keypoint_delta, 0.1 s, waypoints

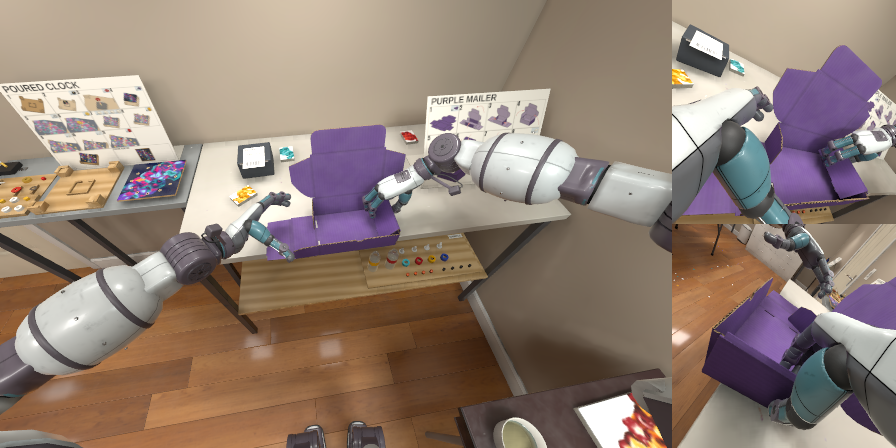R 148 621 520, -18 98 2, -97 -17 -15, 42, tips 21 27 154, 29 89 155, 5 89 154. L -113 540 404, 91 41 11, 16 -7 -99, 119, tips 21 43 133, 30 -159 131, 6 -156 135. Base. Head -4 53. Camera 1511, 0 80 61, 100 0 0

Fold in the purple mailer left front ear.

R499500499497500502506502502t500503500i500498500m500500501 L500499500t501502497i500499499m500495497 B500500500
